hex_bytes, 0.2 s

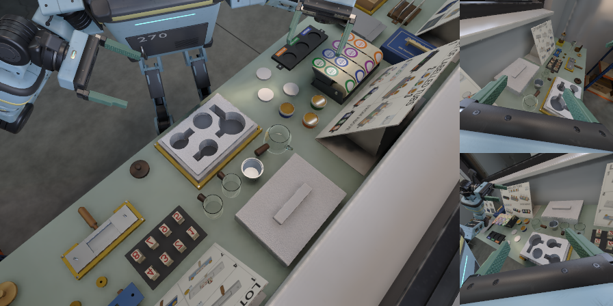R -217 474 410, 90 44 -6, -15 17 -97, 110. L 208 482 527, -34 44 -83, -92 3 39, 110. Base. Camera 818, 1 90 44, 100 -1 0

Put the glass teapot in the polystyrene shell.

87382F75B7A465887400083C8038C676574D6AD000800800800
